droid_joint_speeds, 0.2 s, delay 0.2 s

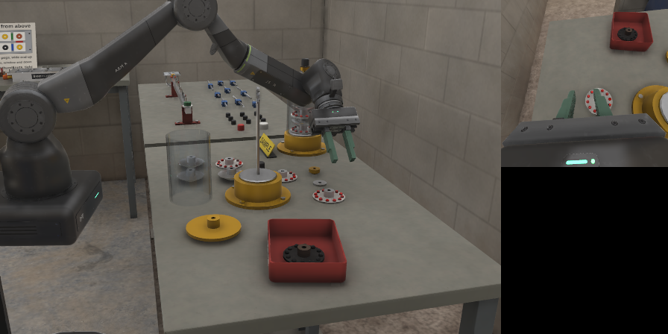R joints -18 67 51 -47 74 -65, 767 13 96, 14 -70 -70, -98 -20 0, 34. Torso joints 453. Base. Camera 527 -1110 475, 2 94 -34, 100 -2 0

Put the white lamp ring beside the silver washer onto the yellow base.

[-0.02, 0.00, 0.18, -0.04, -0.08, 0.18, 0.69, 0.000, 0.000, 0.000, 0.00]
